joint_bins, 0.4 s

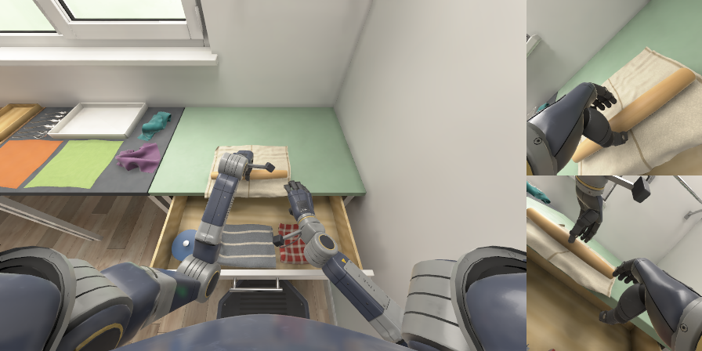R joints -55 -29 17 114 -53 -32 67, 419 -98 838, 56 10 -82, 81 14 57, 75, tips 15 2 125, 21 92 126, 4 92 125, -13 92 121, -27 94 107. L joints -28 20 8 94 -14 -72 14, 542 58 852, 11 -1 -99, -99 7 -11, 60, tips 15 -9 125, 21 -85 125, 4 -84 126, -12 -85 121, -27 -87 109. Torso joints 575. Base. Head 0 54. Camera 105 -1 1426, 58 0 -81, 0 -100 0

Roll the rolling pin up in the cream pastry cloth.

127 130 127 128 129 126 126 197 128 130 128 128 127 128 128 128 128 128 128 128 128 127 128 130 113 128 152 133 133 120 162 128 129 128 128 128 128 128 128 128 128 128 128 128 128 128 128 128 128 128 128 128
